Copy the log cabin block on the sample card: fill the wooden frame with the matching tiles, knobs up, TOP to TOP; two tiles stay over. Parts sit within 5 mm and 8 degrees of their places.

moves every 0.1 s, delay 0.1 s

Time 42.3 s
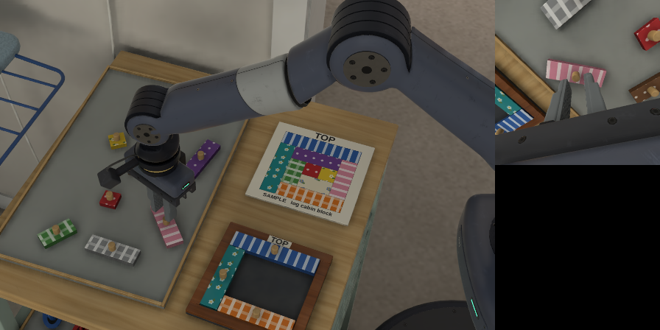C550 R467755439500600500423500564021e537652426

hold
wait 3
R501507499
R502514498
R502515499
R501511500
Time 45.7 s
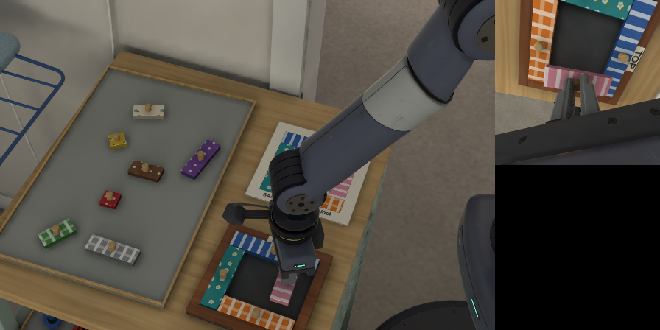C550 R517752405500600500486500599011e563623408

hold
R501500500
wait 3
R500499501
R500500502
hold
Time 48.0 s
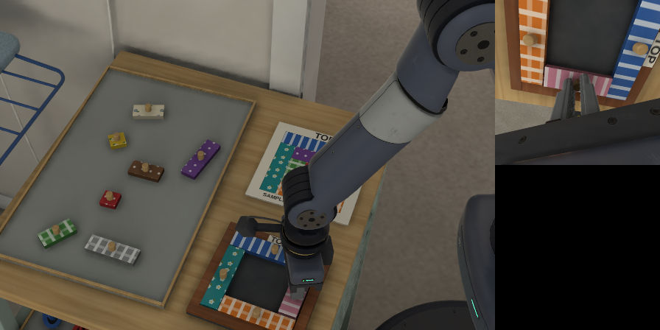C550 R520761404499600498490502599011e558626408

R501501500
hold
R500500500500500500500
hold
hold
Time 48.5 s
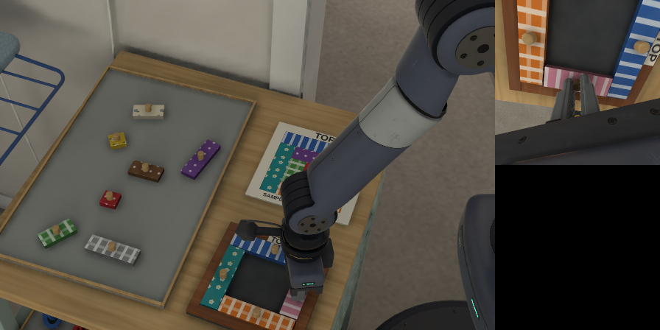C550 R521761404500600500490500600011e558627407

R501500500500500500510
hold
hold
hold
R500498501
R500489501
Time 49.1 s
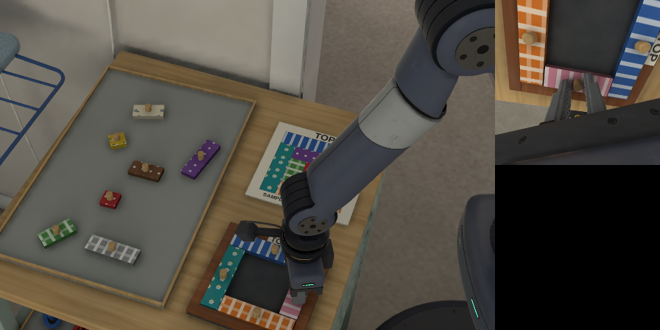C550 R521761404500600500490500600021e558627407

R500480502
R497480509500498500500
R491485517500496500500
R484492528500495500500
R480497536500493500500
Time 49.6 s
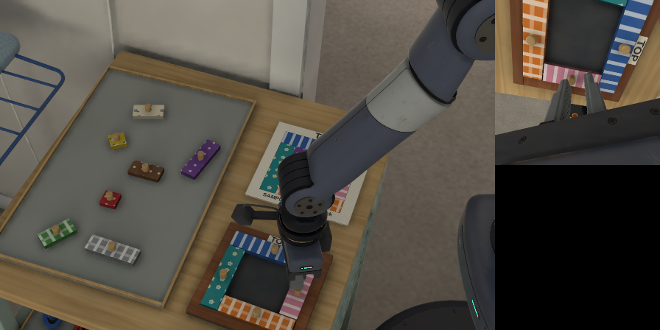C550 R519753407500600500487500599021e563623409

R477499541500492500500
R476500543500491500500
R476500543500491500500
R476500543501491501500
R476499543501491501500
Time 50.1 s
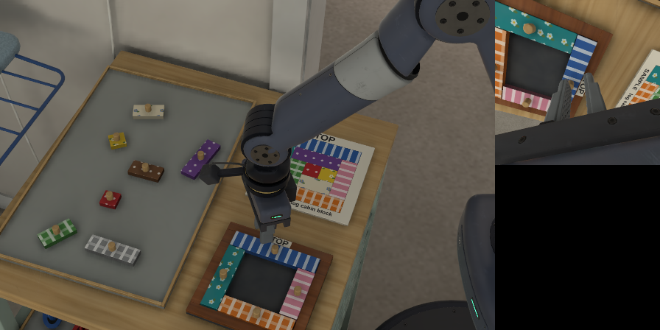C550 R506753429500600499472501596021e557628421

R476499543501491500500
R476500543500491500500
R476500543500491500500
R476500542501492501500
R476500542501492501500
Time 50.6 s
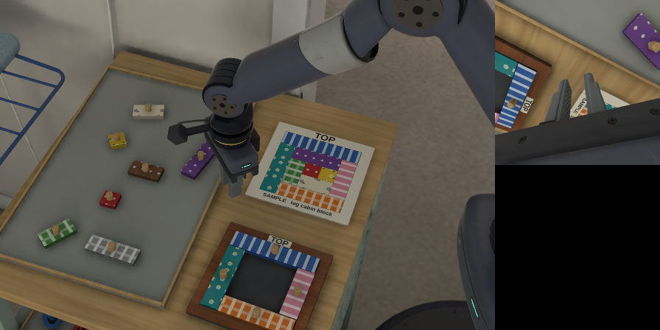C550 R493753452500600499456501590021e551636433

R478501540500492500500
R481502536500493500500
R485505528501494500500
R490506519501496501500
R495503510
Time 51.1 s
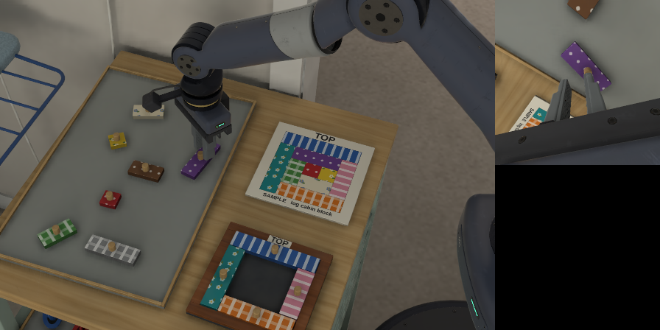C550 R482754473500600499444501583021e545648444

R499500503
hold
hold
hold
R501499499500499500500
hold
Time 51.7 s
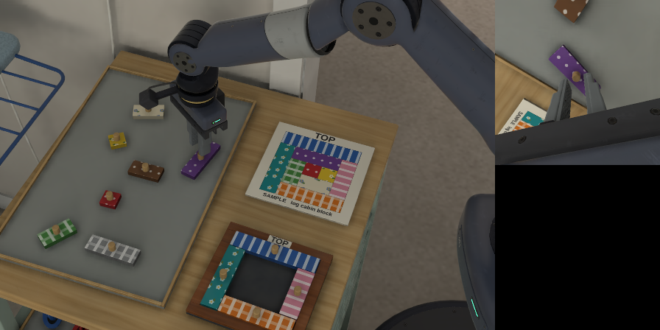C550 R480755475500600499443500582021e544650445

R501498499500500500500
hold
hold
hold
R501507500
R501515499
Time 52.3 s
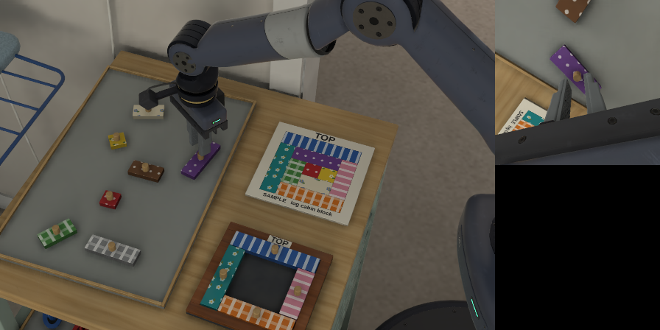C550 R480755475500600499443500582021e544650445

R501516499
R500511500
R500505500
hold
hold
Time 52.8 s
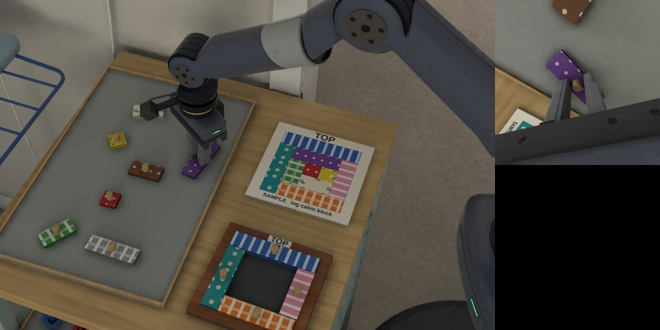C550 R480761475500600499443500582021e542653446

R502499500500500500480
hold
R501499500
hold
R501498500
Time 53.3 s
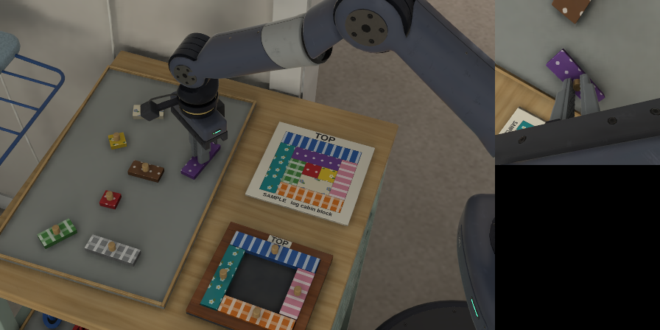C550 R480761475500600499443500582011e542653446

R501487500
R501476499500501500500
R503474494500504500500
R507479488500507500500
R510487482500512500500
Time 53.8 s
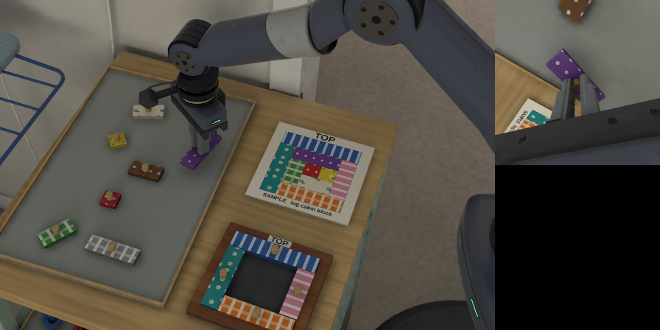C550 R481753473500600499446500584011e545649444

R513495478500516500500
R515499474500518500500
R515499472500519500500
R515499472500519500500
R515499472499519500500
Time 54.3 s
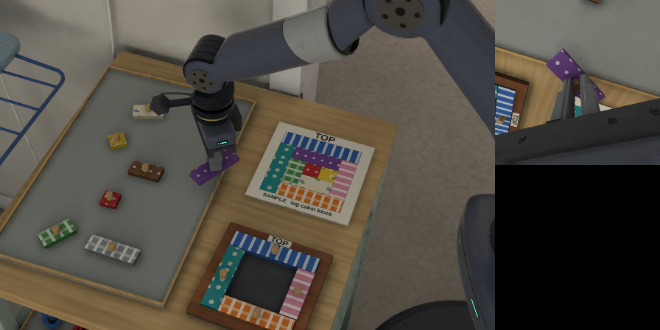C550 R488751460500600500475500597011e549640437

R515499473499519500500
R516500472500519500500
R515499472500519501500
R515499473500519500500
R516499473499520500500
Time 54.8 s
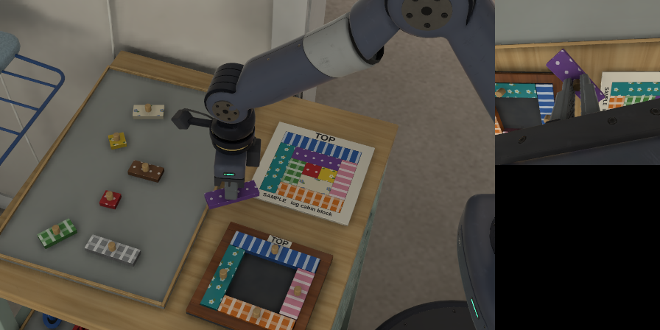C550 R496751445499600500511500599011e553633429

R515499472499520500500
R515499472500519500500
R515499472500519500500
R516500472499519500500
R515500473499519500500
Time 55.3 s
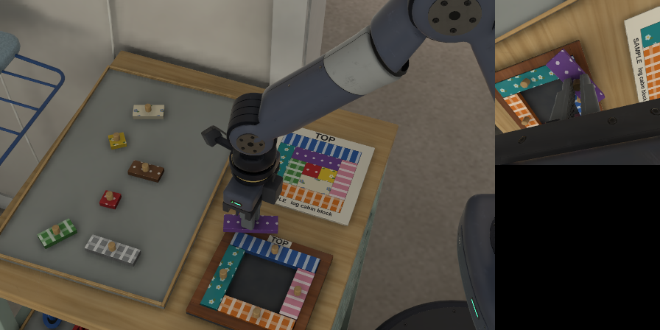C550 R503751429500600500546500589011e557628422

R514501475500518500500
R513503477500517500500
R511506481500513500500
R507508487499509500500
R504506494
